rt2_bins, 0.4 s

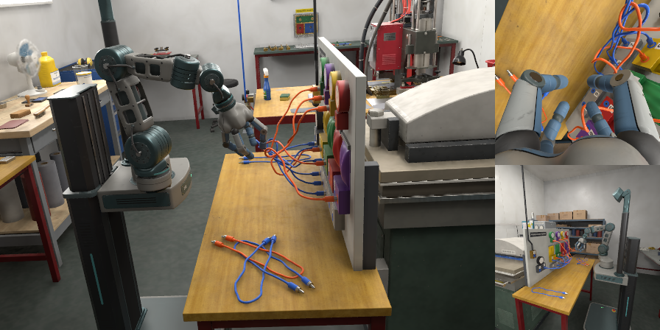R 425 -121 1059, 37 20 -91, 92 -18 34, 51, tips 0 -34 157, 35 0 157, 0 35 157, -34 0 157. Base. Camera 522 -1462 1522, -8 93 -36, 100 6 -7

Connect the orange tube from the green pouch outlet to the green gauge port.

0 132 64 81 130 132 167 175 128 128 128 128 128 128 128 127 128 128 128 128 128 128 128
